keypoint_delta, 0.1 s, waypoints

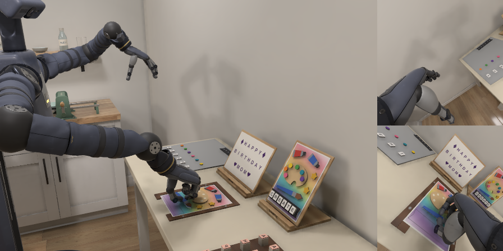R -28 491 865, 0 100 0, 89 0 45, 1, tips 17 35 106, 19 56 108, 6 45 62, -10 43 56, -22 41 51. L -208 215 1455, 0 100 0, -95 0 -30, 96, tips 15 12 123, 21 -106 124, 4 -106 125, -13 -107 122, -28 -104 102. Camera 495, -1 29 96, 100 4 0

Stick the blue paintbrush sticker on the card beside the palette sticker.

R500503501505500502497500498t500503498i500497498m500499501r500500500l501499501 L500500499
